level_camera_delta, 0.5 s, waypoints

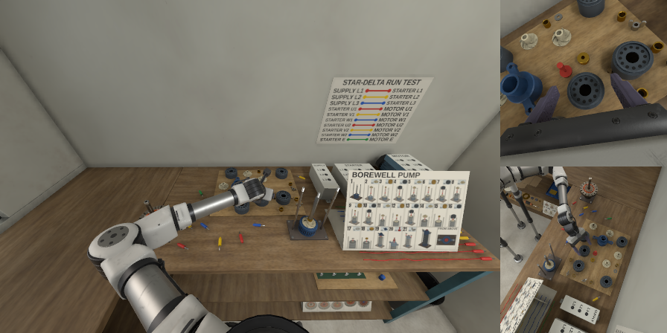R 56 555 546, 21 73 65, 94 2 -33, 86. Base. Camera 624, 0 59 80, 100 0 0

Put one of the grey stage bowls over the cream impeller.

R498539497500501500500 B500500500
